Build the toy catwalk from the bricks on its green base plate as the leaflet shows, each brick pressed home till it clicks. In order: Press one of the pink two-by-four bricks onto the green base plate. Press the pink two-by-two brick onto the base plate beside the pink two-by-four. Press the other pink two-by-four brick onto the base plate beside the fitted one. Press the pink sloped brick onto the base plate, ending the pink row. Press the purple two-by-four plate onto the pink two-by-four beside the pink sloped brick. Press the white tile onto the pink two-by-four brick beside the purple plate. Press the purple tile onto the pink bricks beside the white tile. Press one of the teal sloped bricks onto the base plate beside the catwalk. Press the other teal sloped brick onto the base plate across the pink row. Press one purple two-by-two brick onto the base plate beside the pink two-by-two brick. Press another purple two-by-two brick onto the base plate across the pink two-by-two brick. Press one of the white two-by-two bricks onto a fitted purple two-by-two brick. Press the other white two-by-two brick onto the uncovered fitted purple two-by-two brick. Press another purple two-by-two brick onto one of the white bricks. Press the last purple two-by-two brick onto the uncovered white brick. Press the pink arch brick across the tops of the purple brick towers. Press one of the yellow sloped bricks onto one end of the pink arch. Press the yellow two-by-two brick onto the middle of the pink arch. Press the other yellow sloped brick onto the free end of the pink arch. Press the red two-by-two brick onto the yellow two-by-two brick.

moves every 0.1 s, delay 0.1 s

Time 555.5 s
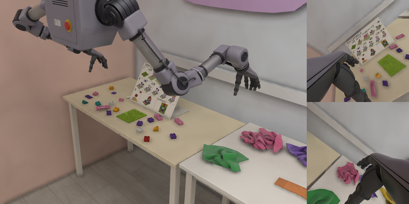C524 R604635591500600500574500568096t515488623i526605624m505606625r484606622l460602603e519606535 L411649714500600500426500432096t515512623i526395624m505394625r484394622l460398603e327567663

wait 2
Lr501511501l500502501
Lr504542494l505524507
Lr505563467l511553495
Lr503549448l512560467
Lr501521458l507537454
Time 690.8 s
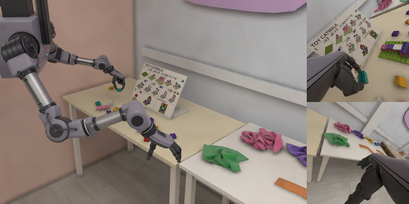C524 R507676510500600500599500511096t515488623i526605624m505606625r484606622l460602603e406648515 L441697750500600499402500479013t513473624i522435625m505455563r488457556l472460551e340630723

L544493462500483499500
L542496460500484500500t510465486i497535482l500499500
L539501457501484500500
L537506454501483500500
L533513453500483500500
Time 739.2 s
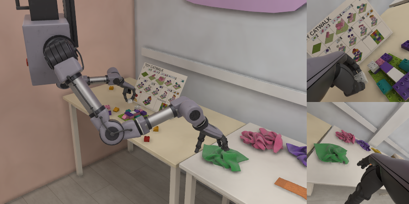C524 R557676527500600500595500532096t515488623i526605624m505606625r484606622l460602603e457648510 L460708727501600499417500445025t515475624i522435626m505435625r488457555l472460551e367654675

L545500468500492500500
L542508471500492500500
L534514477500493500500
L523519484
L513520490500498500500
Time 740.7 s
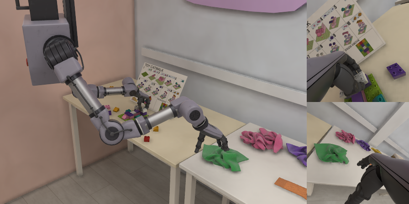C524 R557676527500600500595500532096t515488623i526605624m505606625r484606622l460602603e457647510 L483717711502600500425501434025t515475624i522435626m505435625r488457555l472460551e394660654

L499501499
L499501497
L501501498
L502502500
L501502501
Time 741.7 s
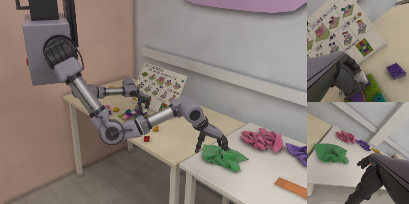C524 R558676527500600500595500532096t515488623i526605624m505606625r484606622l460602603e457647510 L483718711503600500425502434025t515475624i522435626m505435625r488457555l472460551e394660654

L495510497
hold
hold
L496506498t502481495i499511497m500509497
L498504500t500501500i500501500m500501500
L499502500i500499500m500499500
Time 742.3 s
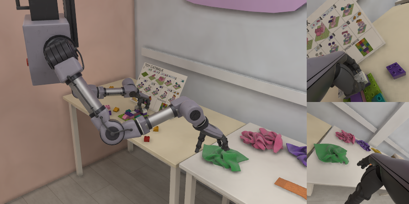C524 R558676527500600500595500532096t515488623i526605624m505606625r484606622l460602603e457647510 L483718711503600500425502434026t515476624i522435626m505434625r488457555l472460551e393660654

L499501501
L500500501t500499500i500499500m500499500
L500497500t500500499i500499500m500499500
L501485498t500504500i500495500m500495500r500500501
L504475493500502500500t500506500i501491499m500492500r500502505l500502504
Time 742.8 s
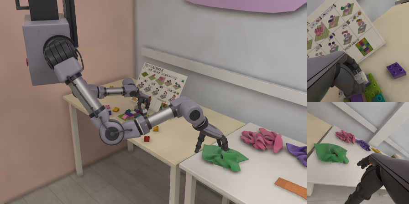C524 R557676527500600500595500532096t515488623i526605624m505606625r484606622l460602603e457648510 L483717711502600500425501434031t515478624i522432626m505432625r488457556l472460551e394660654

L513480477500505501500t500507500i501490499m500490500r500503506l501503506
L521493462500508501500t500505500r500502507l501502506
L524506456500509501500t500502500r500500505l500501504
L522513461500509501500r500500504
L515517473500506501500l500500502
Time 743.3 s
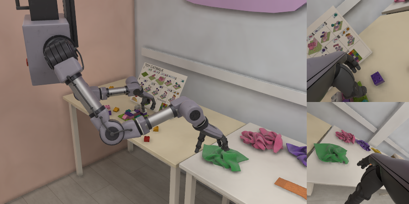C524 R557676527500600500595500532096t515488623i526605624m505606625r484606622l460602603e457647510 L491713695500600500418500443049t515485624i523422625m505421625r489460564l473463558e398660645

L509516484500504500500l500500501
L504511491
hold
hold
hold
L500508500t500496500i500503500m500503500
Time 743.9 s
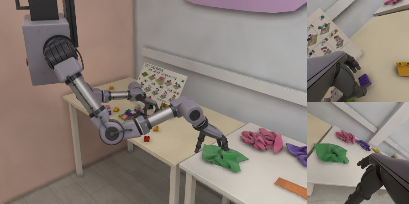C524 R557676527500600500595500532096t515488623i526605624m505606625r484606622l460602603e457647510 L495718689500600500415500447049t515485624i523421625m505421625r489460566l473463559e402659640

L501515500t500495500i500505500m500505500
L501517500t500495500m500505500
L501512500t500496500i500505500m500505500
L500506500t500496500i500504500m500505500
L499502500t500496500i500504500m500505500
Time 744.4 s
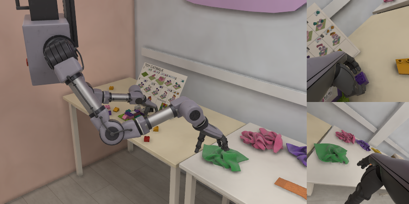C524 R557676527500600500595500532096t515488623i526605624m505606625r484606622l460602603e457647510 L495724689500600500415500447038t515480624i523427625m505427625r489460566l473463559e403659641

Lt500496500i500504500m500505500
Lt500496500i500504500m500505500
Lt500501500i500504500m500501500
Li500502500
Lt501486497i500505499m500507498r500500499l500500499
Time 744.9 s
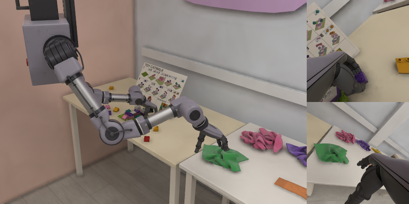C524 R557676527500600500595500532096t515488623i526605624m505606625r484606622l460602603e457647510 L495724689500600500415500447029t515477625i522432625m505433626r489460566l473463559e403659641

Lt503471491i499511497m500513495r500500497l500500497
L500498501t504463485i499516494m500517492
L499486503500499500500t504465486i499517494m500518492r500500497l500500497
L496472508500497500500i499518494m500519492r500500497l500500498
L489465521500494500500l500500498
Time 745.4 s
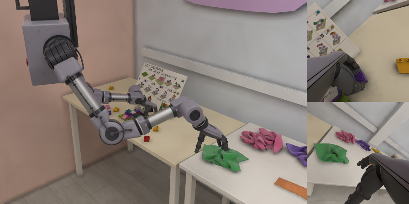C524 R557676527500600500595500532096t515488623i526605624m505606625r484606622l460602603e457647510 L495722689500600500416500446025t515474624i522433625m505434625r489460563l473463556e403659641

L482467534500493500500r500500497l500500498
L479477540500493500500
L479487540499493500500t503465486r500499497l500499498
L483499532499494501500
L488506522500496501500
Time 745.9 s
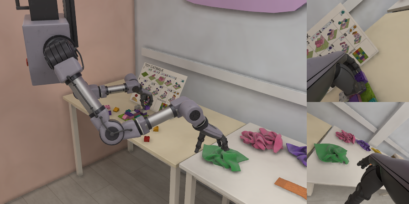C524 R557676527500600500595500532096t515488623i526605624m505606625r484606622l460602603e457647510 L486709705501600500422500437025t515474624i522433625m505434625r489460558l473462553e396660651

L495506510r500499499l500499499
L498503503
L500501500
Lt505465486r500499499l500499499
hold
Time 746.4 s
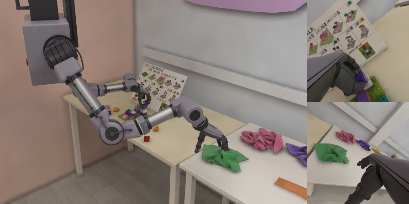C524 R557676527500600500595500532096t515488623i526605624m505606625r484606622l460602603e457647510 L483711711500600499425500434025t514474624i522433625m505434625r488458556l472461552e394659655

hold
hold
L501500499
hold
hold
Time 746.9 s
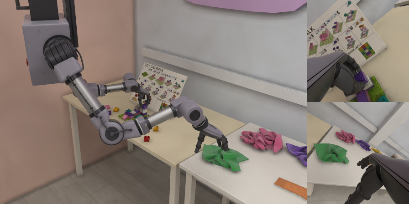C524 R557676527500600500595500532096t515488623i526605624m505606625r484606622l460602603e457647510 L483711711500600500425500434025t515474624i522433625m505434625r488457556l472460551e394659655

hold
L499502499
L498504498500501499500
L498505498
L499504500
L499502501
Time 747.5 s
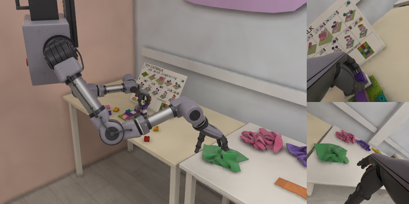C524 R557676527500600500595500532096t515488623i526605624m505606625r484606622l460602603e457647510 L483712710501600500424500435025t515474624i522433625m505434625r488457556l472460551e393660654

hold
L499500499
L500501498
L501501499
L502501501
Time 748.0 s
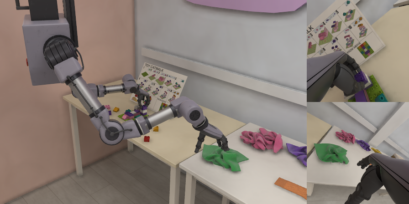C524 R557676527500600500595500532096t515488623i526605624m505606625r484606622l460602603e457647510 L483712710501600500424500435025t515474624i522433625m505434625r488457556l472460551e393660654

L501501501
L499502500
L497505499
L497507498
L496510497
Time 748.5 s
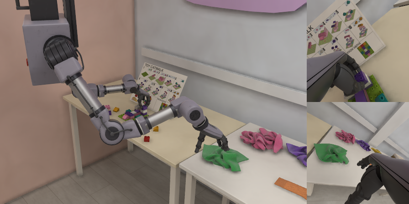C524 R557676527500600500595500532096t515488623i526605624m505606625r484606622l460602603e457647510 L483713711501600500424501435025t515474624i522433625m505434625r488457556l472460551e393660654

L495512496
hold
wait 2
L497507498t502482495i499509498m500510497
L498504499t500501500i500501500m500501500
L499502499i500499500m500499500
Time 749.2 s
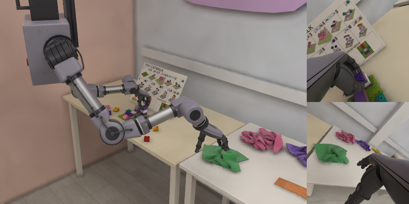C524 R558676527500600500595500532096t515488623i526605624m505606625r484606622l460602603e457647510 L483713710501600500424501435026t515474624i522433625m505434625r488457556l472460551e393660654

L500501500
Lt500499500i500499500m500499500
L500497500t500501500i500499500
L497486500t500504500i500495500m500495500r500500501
L492476501500502500500t500508500i501491500m500491500r500502505l500501504
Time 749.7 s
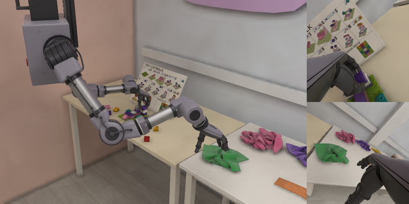C524 R557676527500600500595500532096t515488623i526605624m505606625r484606622l460602603e457648510 L483713710501600499424500435031t515477624i522431625m505431626r488457556l472460551e394660654

L474479502500507500500t500509500i501490500m500490499r500501505
L456489503500512500500t500506500i501494500m500494500r500501505l500501504
L444497502500514501500t500502500i500499500m500498500r500501505l500501504
L442501502500515501500r500501505l500501504
L444504502500515500500l500501503
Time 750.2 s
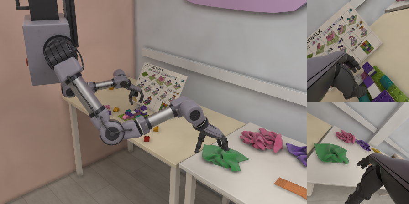C524 R557676527500600500595500532096t515488623i526605624m505606625r484606622l460602603e457647510 L467705711500600500416500446050t515486624i523421625m505421625r489459562l473461556e374660661

L445507502499515500500
L445510502499514500500l500500501
L446513502499514500500
L452516502499513500500
L460518502500512500500
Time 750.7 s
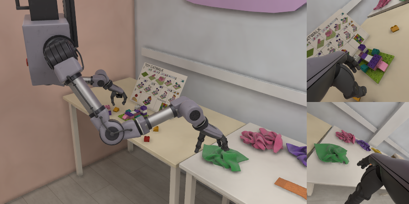C524 R557676527500600500595500532096t515488623i526605624m505606625r484606622l460602603e457647510 L438709712500600500405500470049t515485624i523422625m505421625r489460566l473462559e340646676

L472519501500508500500
L483519501499504500500
L492513500499502500500
L498505501500501500500
hold
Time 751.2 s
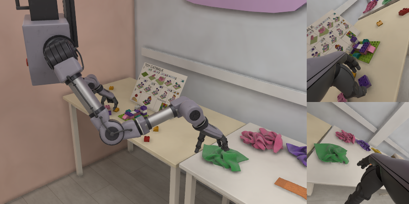C524 R557676527500600500595500532096t515488623i526605624m505606625r484606622l460602603e457647510 L425718713500600500402500483049t515485624i523422625m505421625r489460566l473462559e332638680

hold
L499507500t500498500i500502500m500502500
L498514501t500495500i500505500m500505500
L498516501m500505500
L499511500t500496500i500505500m500505500
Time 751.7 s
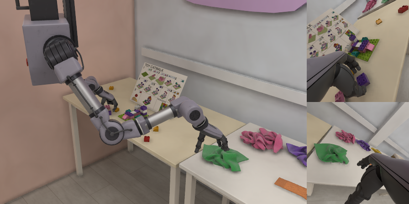C524 R557676527500600500595500532096t515488623i526605624m505606625r484606622l460602603e457647510 L424722713500600500401500483043t515482624i523425625m505424625r489460566l473462559e333640679

L500506500t500496500i500505500m500505500
Lt500496500i500505500m500505500
Lt500496500i500505500m500505500
Lt500496500i500505500m500505500
Lt500496500i500505500m500505500
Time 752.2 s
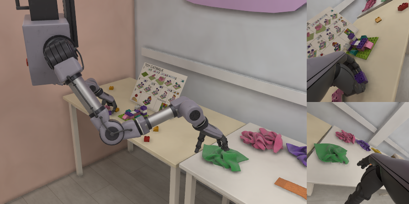C524 R557676527500600500595500532096t515488623i526605624m505606625r484606622l460602603e457647510 L424724713500600500401500483030t515477624i522432625m505432625r489460566l473462559e335642677

Lt500499500i500501500m500501500
Lt501485496i500506498m500506497r500500499l500500499
Lt503471491i499513496m500512495r500500497l500500497
Lt504463486i499518494m500517493
Lt504465487m500517493r500500497l500500498
L500500501t504465486i498520493m500518492r500500497l500500498
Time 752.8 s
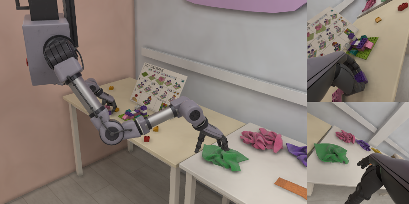C524 R557676527500600500595500532096t515488623i526605624m505606625r484606622l460602603e457647510 L424724713500600500401500483026t515474624i522434625m505434625r489460563l473462557e335642677

Ll500500498
Lr500500497l500500498
hold
Lr500499497l500499498
hold
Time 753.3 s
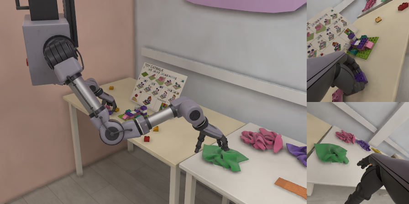C524 R557676527500600500595500532096t515488623i526605624m505606625r484606622l460602603e457647510 L424724714500600500401500483025t514474624i522434625m505434625r489460559l473462554e335642677

L502493501500498500500
L507480502500495500500r500499499l500499498
L519472504500491500500
L534472507500487500500
L547477508500484500500
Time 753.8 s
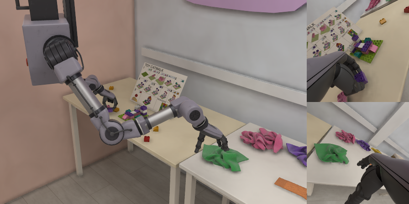C524 R557676527500600500595500532096t515488623i526605624m505606625r484606622l460602603e457647510 L428718715500600500403500476025t514474624i522434625m505434625r488458557l472460551e334641679

L553482509500483499500
L554487510500483499500
L555491512500483500500
L554495511500484500500
L549498509501486500500t506465485r500499499l500499500
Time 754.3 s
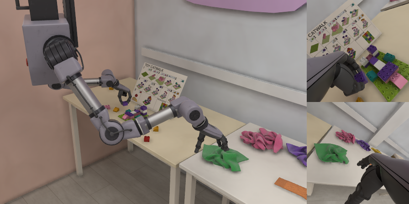C524 R557676527500600500595500532096t515488623i526605624m505606625r484606622l460602603e457648510 L454709720501600499414500448025t514474624i522434625m505434625r488458556l472460551e360655671

L539503507501488501500
L529508505501492500500
L518509503501496500500
L507505500
hold
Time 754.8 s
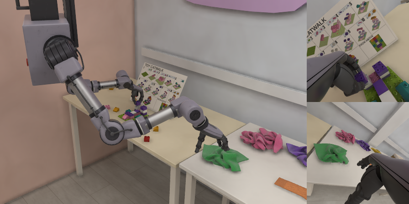C524 R558676527500600500595500532096t515488623i526605624m505606625r484606622l460602603e457648510 L473710723501600500425500434025t515474624i522434625m505434625r488457556l472459551e384658665

L500501500500500500500
hold
L500500500
L499501500
L498504499
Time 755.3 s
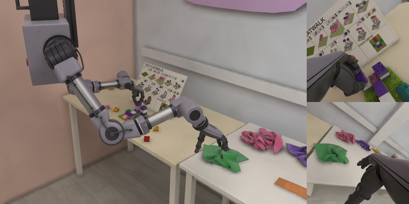C524 R557676527500600500595500532096t515488623i526605624m505606625r484606622l460602603e457647510 L473711723501600500425500434025t515474624i522434625m505434625r488457556l472459551e385658665

L498505499499501500500
L499505500
hold
L499501502
L499501500
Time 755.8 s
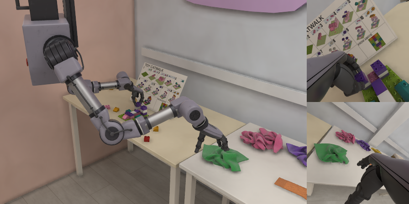C524 R557676527500600500595500532096t515488623i526605624m505606625r484606622l460602603e457647510 L472712723501600499424500434025t515474624i522434625m505434625r488457556l472459551e384658665

L499501498
L501501498
L502501499t504465486
L502502500
L500502500
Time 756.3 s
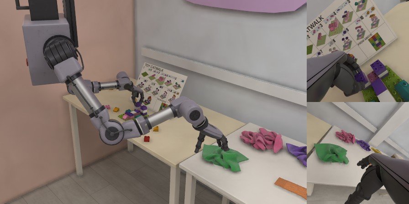C524 R557676527500600500595500532096t515488623i526605624m505606625r484606622l460602603e457647510 L472712723501600499424500434025t515474624i522434625m505434625r488457556l472459551e385658665

L498504499
L497507498
L496509497
L496512497
L495511497
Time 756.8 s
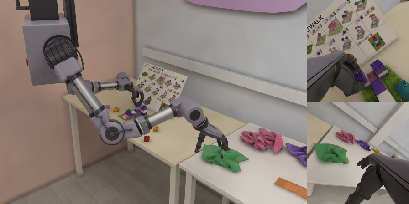C524 R558676527500600500595500532096t515488623i526605624m505606625r484606622l460602603e457647510 L472713723501600499424501435025t515474624i522434625m505434625r488457556l472459551e384658664

L495510496
hold
hold
L497507498t502481495i499510498m500509497
L498504499t500501500i500501500m500501500
L499503500i500499500m500499500
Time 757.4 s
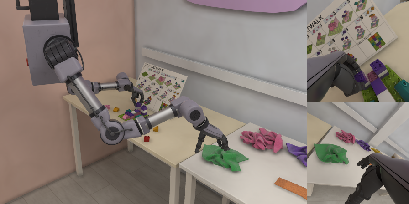C524 R558676527500600500595500532096t515488623i526605624m505606625r484606622l460602603e457647510 L473713723502600500424501435025t515474624i522434625m505434625r488457556l472459551e384659664

L500501500
Lt500500499i500499500m500499500
L500496501
L498486501500499500500t500504500i500496500m500496500
L494477502501496500500t500508501i501492500m500491500r500502505l500502504
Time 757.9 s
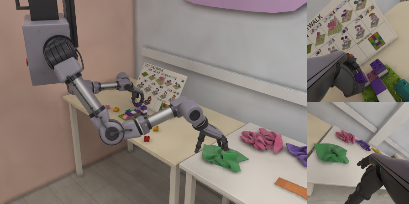C524 R557676527500600500595500532096t515488623i526605624m505606625r484606622l460602603e457648510 L472713723501600499424500434030t515477624i522432626m505432625r488457556l472459551e385658665

L483481503501490500500t500509501i501490500m500490500r500503506l500501504
L472490504500485500500t500505500i501494500r500502508l500501504
L466498506500482501500l500501504
L465501507500481501500r500500504l500501504
L467503506500481500500l500501503
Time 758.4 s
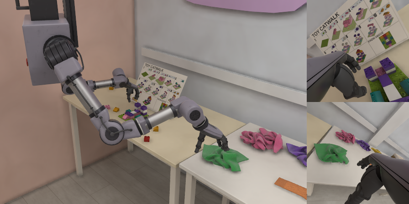C524 R557676527500600500595500532096t515488623i526605624m505606625r484606622l460602603e457647510 L462706725501600500439500421049t515485624i523422626m505421625r489460564l473461556e375659665

L466503506500481500500
L465504506500481500500
L467504506500481501500
L467506506500481501500
L467506505500481500500
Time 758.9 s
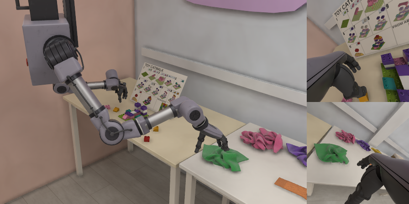C524 R557676527500600500595500532096t515488623i526605624m505606625r484606622l460602603e457647510 L444708728501600500469500405049t515485624i523422626m505421625r489460566l473462559e364658666

L466507506500481500500
L465507506500481501500
L466508506500481501500
L467508506500482501500
L468510506500482501500
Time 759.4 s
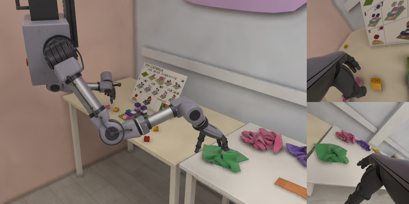C524 R557676527500600500595500532096t515488623i526605624m505606625r484606622l460602603e457647510 L427711731501600500503500400049t515485624i523422626m505421625r489460566l473462559e354655668

L469511505500482501500
L474512504500486500500
L480513503500491500500
L489509502
hold
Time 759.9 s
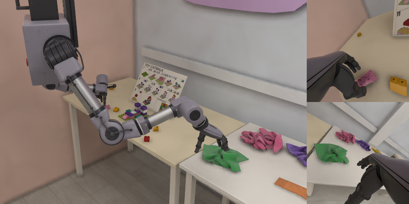C524 R557676527500600500595500532096t515488623i526605624m505606625r484606622l460602603e457647510 L412717734501600500530500405049t515485624i523422626m505421625r489460566l473462559e349653669

hold
L500500500
L500501500t500498501i500502500m500502500
L500508500t500495501i499506500m500505500
L501514499500499501500t500495500m500505500
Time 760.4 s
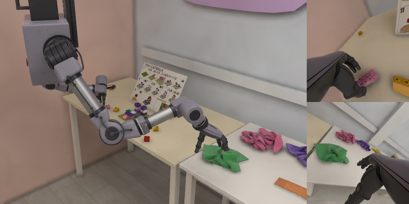C524 R557676527500600500595500532096t515488623i526605624m505606625r484606622l460602603e457647510 L411718734500600500531500405047t515485624i523423626m505422625r489460566l473462559e349653669

L501515498t500495500i499506500m500505500
L501512499t500495500i499506500m500505500
Lt500496500i499506500m500505500
Lt500495500i499506500m500505500
L500500500t500495500i499507500m500505500
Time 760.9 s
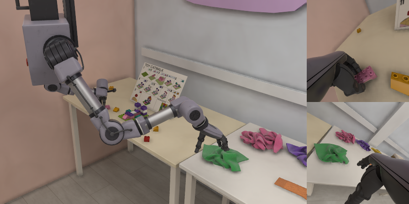C524 R557676527500600500595500532096t515488623i526605624m505606625r484606622l460602603e457647510 L412724734499600500531500405031t515477625i522433626m505430625r489460566l473462559e352655667

Lt500500499i500501499m500505500
Lt501497499i500504499m500501500
Lt502482495i499509497m500505497r500500499l500500499
Lt503468490i499516495m500511495r500500497l500500497
Lt504461485i498520493m500516493
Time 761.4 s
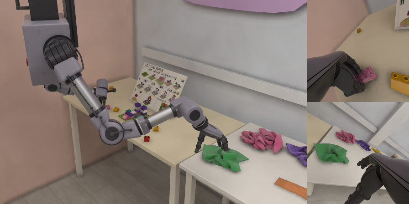C524 R557676527500600500595500532096t515488623i526605624m505606625r484606622l460602603e457647510 L412724734499600500531500405027t515476624i522435626m505434625r489460565l473462559e352655667

L500498500500501500500r500500497l500500498
L503486499500505500500i498521492r500500497l500500498
L508473498500509500500l500500498
L519468496500514500500r500500497l500500498
L530471494500518500500
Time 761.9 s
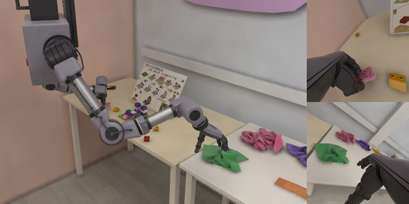C524 R557676527500600500595500532096t515488623i526605624m505606625r484606622l460602603e457647510 L414717733499600500523501403025t513475624i522435626m505434625r489460560l473462555e349654668

L537477491500520500500t506464485r500499497l500499498
L540482490500521500500
L542486490499520500500
L542488491499520500500r500499499l500499498
L543490490500520499500
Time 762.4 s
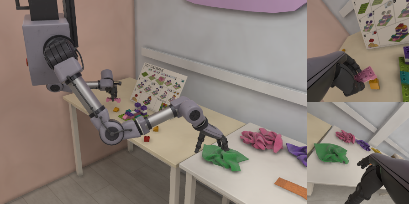C524 R557676527500600500595500532096t515488623i526605624m505606625r484606622l460602603e457647510 L434706728499600500487500401025t514474624i522435626m505434625r488459557l473461552e355656667

L543492490500520499500
L543494489500520500500
L544495490500520500500
L543498490500520499500
L544499490500520499500
